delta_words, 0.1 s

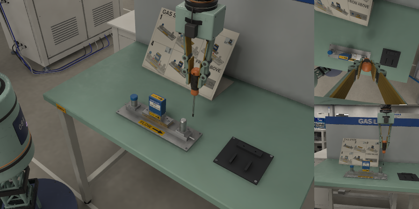R 126 549 804, 2 100 0, 83 -2 -55, 30. Camera 1692, 0 63 77, 100 0 0

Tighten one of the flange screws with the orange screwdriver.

R left 42 down 1 away 14 ccw 19 tipleft 1 close 30
